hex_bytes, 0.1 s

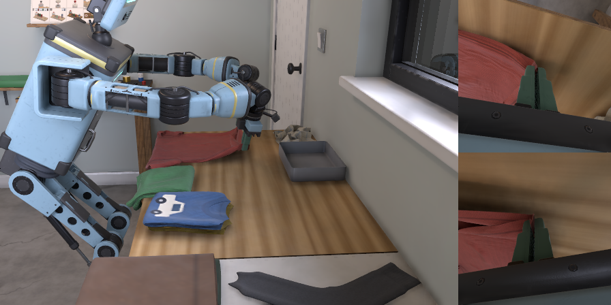R 53 553 1497, -19 96 19, 28 24 -93, 3. L 40 549 1764, -18 97 -17, 98 19 5, 3. Base. Camera 602, 0 36 93, 100 0 0

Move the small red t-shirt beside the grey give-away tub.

81280E83080E7BB858FFF80681182284F8117FDF59800800800
